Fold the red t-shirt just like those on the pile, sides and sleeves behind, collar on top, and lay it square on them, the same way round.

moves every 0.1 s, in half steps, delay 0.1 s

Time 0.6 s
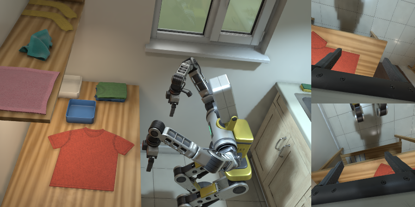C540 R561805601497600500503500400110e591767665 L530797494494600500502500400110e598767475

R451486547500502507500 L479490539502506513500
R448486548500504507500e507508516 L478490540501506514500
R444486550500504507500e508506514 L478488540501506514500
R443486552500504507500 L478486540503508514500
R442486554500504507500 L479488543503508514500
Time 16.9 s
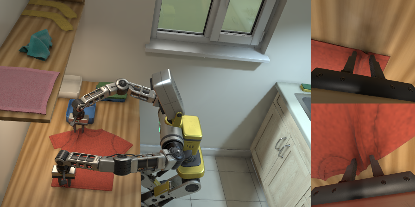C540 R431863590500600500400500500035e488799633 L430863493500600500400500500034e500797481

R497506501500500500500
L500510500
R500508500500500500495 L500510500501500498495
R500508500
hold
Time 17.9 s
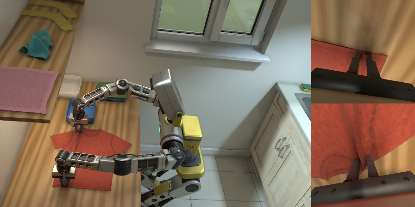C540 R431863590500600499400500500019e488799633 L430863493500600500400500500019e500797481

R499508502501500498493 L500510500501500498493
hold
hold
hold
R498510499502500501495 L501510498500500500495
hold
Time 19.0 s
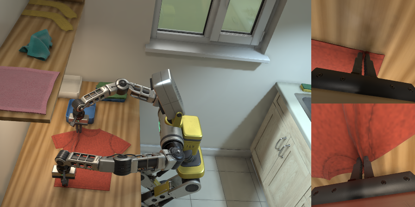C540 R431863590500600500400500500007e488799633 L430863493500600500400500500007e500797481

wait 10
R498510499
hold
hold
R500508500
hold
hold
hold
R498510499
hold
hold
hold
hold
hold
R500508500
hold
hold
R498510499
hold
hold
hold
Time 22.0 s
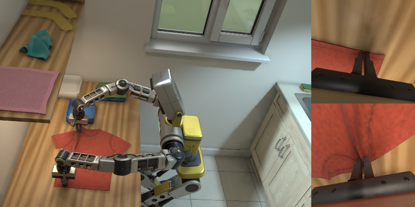C540 R431863590500600500400500500006e488799632 L430863493500600500400500500007e500797481

hold
R500508500
hold
hold
R500510500
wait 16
R500508500 L500506500
R500500500e499494497 L500498500e501492498
R500486500e499482497 L500484500e501478498
R498470499500500500495e498468499 L501468498500500500495e501466498
R500454500e500458500 L500456500e501458498
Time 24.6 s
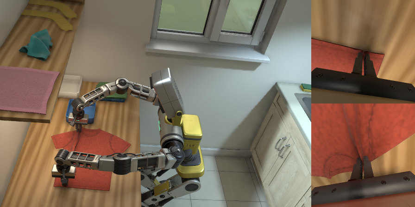C540 R431861590500600500400500500004e488797633 L430860493500600500400500500005e500795481

R500446500e500452500 L500446500e500452500
R499448502e500452500 L500448500e500452500
R500452500e501454498 L500452500e500452500
R500460500e501458498 L500460500e500458500
R500464500e500462500 L500464500e500462500
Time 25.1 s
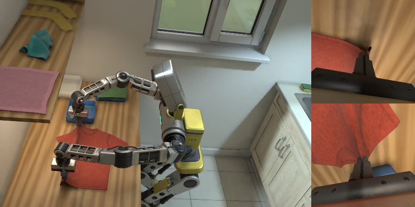C540 R431846590500600500400500500004e488783632 L430846493500600500400500500004e500780481

R500462500e500462500 L500462500e500462500
R500462500e500462500 L500462500e500462500
R500462500e500462500 L500462500e500462500
R500462500e500462500 L500462500e500462500
R500462500e500462500 L500464500e500462500
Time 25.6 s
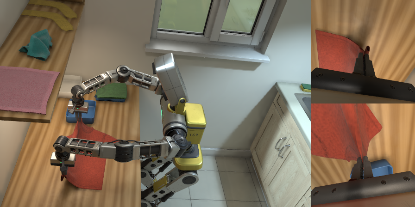C540 R430836590500600500400500500004e488773632 L430836493500600500400500500004e500770481

R500462500e500462500 L500462500e500462500
R499462502e500462500 L500462500e500462500
R499464502e500462500 L500464500e500462500
R500464500e500462500 L500464500e500462500
R500464500e500462500 L500464500e500462500
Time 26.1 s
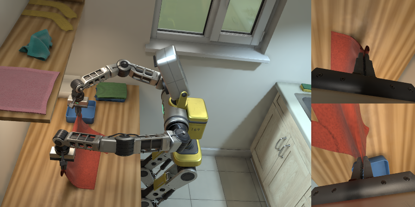C540 R430826590500600500400500500004e488763632 L430826493500600500400500500004e500760481

R500464500e500462500 L500462500e500462500
R500468500e500464500 L500468500e500464500
R500478500e498472499 L500478500e498472499
R500490500 Le497486501
hold
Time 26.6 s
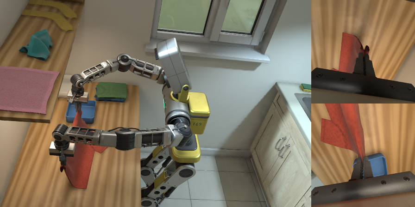C540 R430819590500600500400500500004e488755632 L430819493500600500400500500004e500752481

L500500500
hold
hold
hold
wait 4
R491484499500498504500 L494484499500500504500
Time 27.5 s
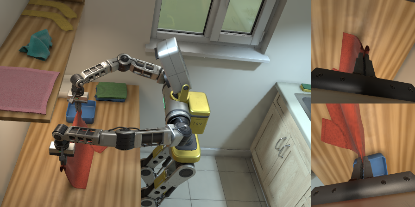C540 R430819590500600500400500500004e488755633 L430819493500600500400500500004e500752481

R482470499499498509500 L488470500500500512500
R477460500499498513500 L484460500501498514500
R477460500500498516500 L483460497500498516500
R474460501500498516500 L480458498500498516500
R472458500500498519500 L479458499499498518500
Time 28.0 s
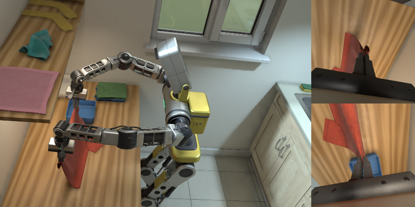C540 R426812590491600499400491499004e489751633 L427811493491600500400491499004e502748479

R471458499500498519500 L478456498500498519500
R469456500500498519500 L478456498500498519500
R471458499499498518500 L478458498500498519500
R469458500500498519500 L475458499499498521500
R467460501499498521500 L473460498499498521500
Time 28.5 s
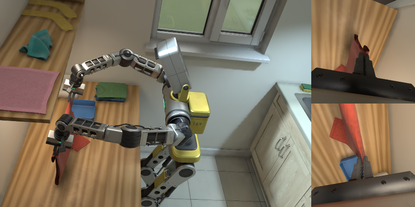C540 R418800590474596499404474497004e490746633 L421799493473596499404473497004e506742476

R468460499499498521500 L473460498499498521500
R468462499499498521500 L473464498499498521500
R468462499499498521500 L473464498499498521500
R469464498499500521500 L471466499499500521500
R469466498499500521500 L471466499499500521500
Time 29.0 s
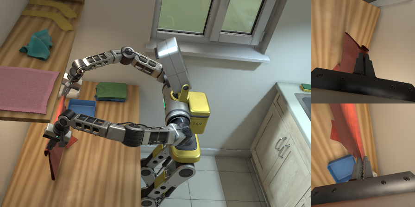C540 R410790590458591498409458495004e491743633 L414790492457590498410457496004e508739475

R469468498499500521500 L471468499499500521500
R469468500499500521500 L471470499499500521500
R471470499499500521500 L471472499499500521500
R472474500499500521500 L473474498499500518500
R473476498500500519500 L475476499500500516500
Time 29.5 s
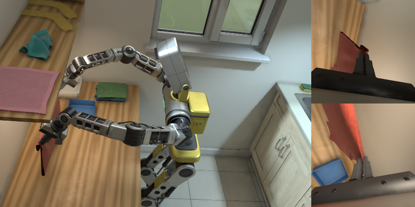C540 R402782589442582497419442496004e492741633 L406781492441581498419441496004e509738475

R475476499499500518500 L475478499500500516500
R477478500500500516500 L475480499500500516500
R480482502499500513500 L478484498499500513500
R488490500499500509500 L487490499499500509500
hold
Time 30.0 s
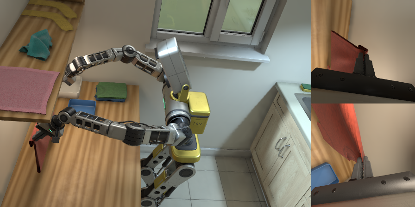C540 R395776589430571496429430497004e492740633 L400776492430571497429430497004e508738476

hold
R500500500
hold
hold
hold
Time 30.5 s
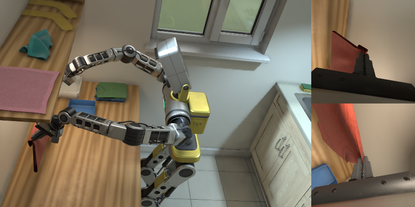C540 R395776589429571496429429496004e492740633 L399776492429571497429429497004e508738476

hold
hold
hold
hold
hold
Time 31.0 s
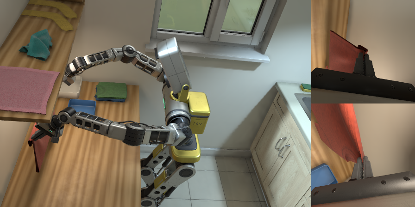C540 R395776589429571496429429496004e492740633 L400776492429571497429429497004e508738476

hold
hold
hold
hold
hold
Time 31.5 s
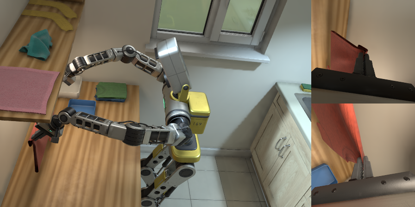C540 R395776589429571496429429496004e492740633 L400776492429571497429429497004e508738476

hold
hold
hold
hold
R511508502501500498500 L509508501500498500500
R520516502 L521518501499498497500e510502483
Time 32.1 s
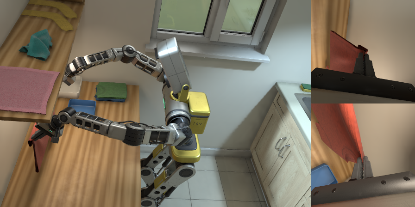C540 R395776589429571496429429496004e492740633 L400776492429571497429429497004e508738476

R527518502499502497500e508488519 L526520499
R528518500499502497500e509486517 L528520500500500496500
R529520501500500496500 L528520500500500496500
R528524503500500496500 L529522501500500496500
R528522503500500496500 L529524501500500496500e513506478
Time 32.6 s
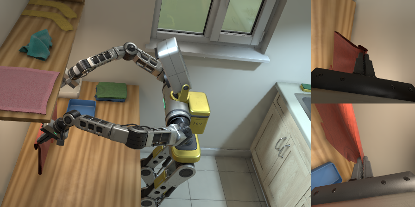C540 R401781589432573497427431497004e494738637 L406781492432573497427431496004e512737471

R532522501 L532524501500498496500e513514475
R532524501500500496500 L532524501500498496500
R533526503 L532526501500500496500
R534526502501500494500 L532524501500500496500
R534526502501500494500 L534526502499500495500
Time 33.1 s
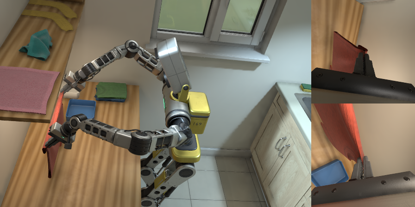C540 R411788590434575497425434496004e496737643 L415788493435576497424435496004e517739464

R535526500500500493500 L537526501499500495500e515510479
R536526503 L537528501501500494500e513522475
R537526501500500496500 L537528501501500494500
R537528501501500494500 L537530501500500493500
R536530503500502493500 L537528501499500495500
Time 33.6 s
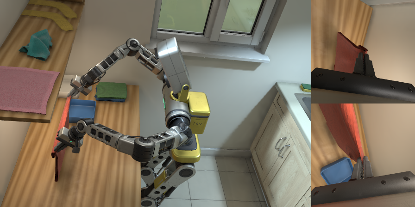C540 R419794590438578497422438496004e497736647 L424794493438579497422438496004e520742459

R536532503500500493500 L537530501501500494500
R537532501501500494500 L537530501501500494500
R537530501501500494500 L537532501500500493500
R538530502500500493500e505498508 L538532502500500493500e510522483
R538532502500500493500 L538532502500500493500
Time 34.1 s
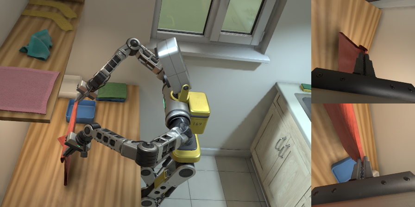C540 R430803590443582498418443496004e498737650 L435803494443582497418443496004e524746454

R537532501501500494500 L537532501501500494500
R537534501501500494500 L537534501501500494500
R536534503500500493500 L537536501500500493500
R536534503500500493500 L536534503500500493500
R537536501501500494500 L536534503e511526486
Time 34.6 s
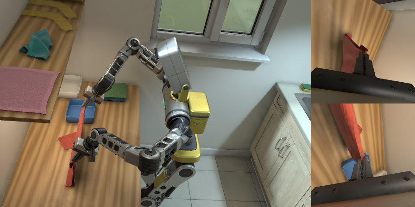C540 R440812591448586498415448496004e499739652 L444812494448585497415448496004e528749451

R537536501501500494500 L537536501500500496500e515528483
R535536500500500493500 L536536498500500493500
R534536502 L535536500500500493500
R536536503500500496500 L534536502500500493500
R537534501500500493500 L536536503501500494500
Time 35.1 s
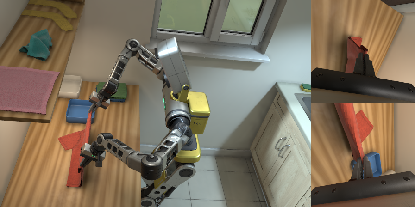C540 R449821591452588498412452496004e498742653 L454822494453588497412452496004e531755448

R535534500500500493500 L534534502501500494500e511526490
R534534502501500494500 L534534502500500493500e512528488
R534536502501500494500 L535536500500500493500e509518493
R534536502500500493500 L534534502501500494500
R534534502500500493500 L534534502500500496500
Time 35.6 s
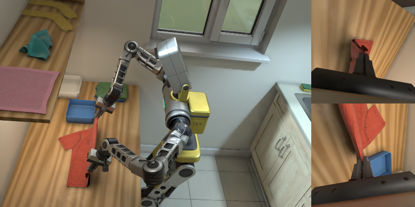C540 R459831592458591498410458496004e496746654 L463831495458591498410458495004e533760446

R534534502e493532508 L534534502500500493500
R532534501500500496500e493534508 L532534501e509524493
R531534502501500494500 L532534501500500493500e512528491
R531534500500500493500 L532536501e507522497
R531534500 L529534501500500496500
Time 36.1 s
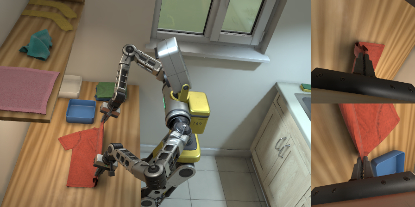C540 R467840592462593499408462496004e495753654 L472840495462593498407462495004e536765444

R529534501500500496500 L529532501500500496500
R531532502501500494500e495512497 L529532501501500494500e509520496
R529530501501500494500e495520497 L529530501500500493500
R528530500501500494500e496534502 L529530501
R528530500499500495500e500542512 L528528500500500496500
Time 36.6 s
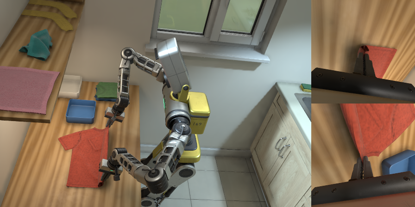C540 R475848592467594499406467496004e493759654 L480849496467594498406467495004e537769443

R529528501499500495500e501534510 L528528500501500494500
R529524501500500496500 L528526500500500496500e511520497
R527524502500500496500 L529526501500500496500e511520497
R527522502500500496500 L529522501500500496500e511516497
R529522501501500494500 L528520500499500495500
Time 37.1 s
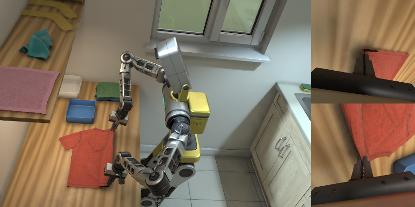C540 R483855593471596499404471496004e493765655 L487856496470596499405470495004e540773443

R528520500501500494500 L528518500500500493500
R526516499500500496500 L525516501
R518508501499500497500 L518510501
hold
L500500500499500497500
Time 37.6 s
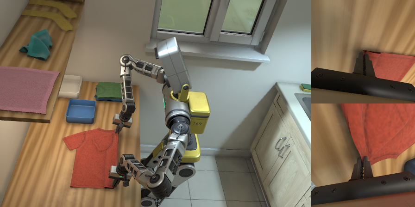C540 R489859593474597499404474496004e493768654 L493860497474596499404474495004e541774442

hold
L498500499500500500500
L500500500
hold
hold
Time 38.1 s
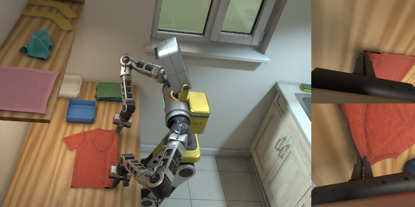C540 R489859593474597499403474496004e493768654 L493860497474597499404474495004e541774442

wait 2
R504500500499500497510 L504500500501500498511
R509500501500500496522 L509498501500500496523
R512498500500500496500 L512498500500500496500
R512498500500500496512 L512496500500500496511
R513496501500500496500 L513496501500500496500
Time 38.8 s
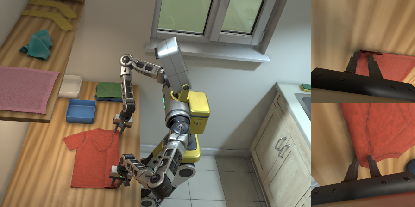C540 R490859593477597499403477496037e493768655 L495859497477597499403477495037e542774442

R513494501500500496504 L512494500500500496505
R510490499500500496500 L510490499500500496500
R505484499500500493500 L507484500499500495500
R503472499500500493500 L503472502500500493500
R500462500501500491500 L499462502501500491500
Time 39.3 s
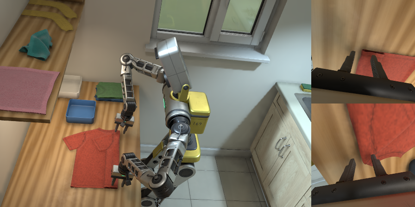C540 R493856593482598499402482496042e494765656 L498856497481598499402481495043e543773441

R493452500500500488500 L493452500502500489500
R482446499501500487500 L482446499501500487500
R471448499501500487500 L471448499500500484500
R461454500501500487500 L461454500500500484500e463478511
R456464499501500487500e503486502 L456464499501500487500e460478516
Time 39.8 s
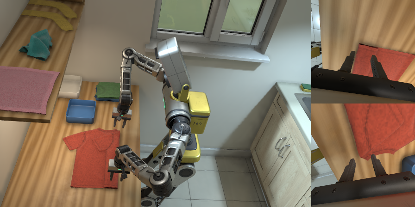C540 R488843593492600500400492496042e496757658 L493843496493600500400493495043e539768443

R459474499501500487500e500484493 L459474499500500488500
R475486499501500491500 L475486499501500491500
hold
hold
hold
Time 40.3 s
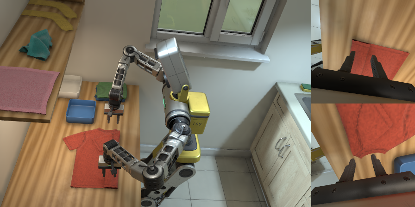C540 R482838593500600500400500496042e496755657 L486838496501600500400501495043e534766445

hold
hold
hold
B500500502
B501500505
B502500508
